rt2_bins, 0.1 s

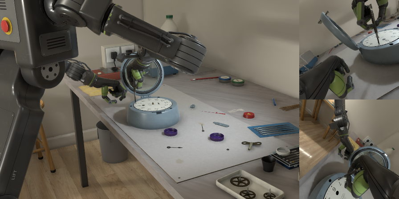R 405 -87 122, 9 7 -99, 41 91 10, 0, tips 17 35 106, 19 53 108, 7 45 63, -10 43 56, -22 41 51. L 449 45 25, 16 -34 -93, -83 47 -31, 3, tips 17 -34 107, 18 -60 107, 6 -43 74, -10 -40 66, -21 -39 59. Base. Camera -638 -989 554, 74 59 -33, 61 -79 -4

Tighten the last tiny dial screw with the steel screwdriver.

0 128 129 128 129 128 127 255 128 128 128 128 128 128 128 128 128 128 128 128 128 128 128 128 128 128 128 128 128 247 128 128 128 128 128 128 128 128 128 128 128 128 128 128 128 128 128 128
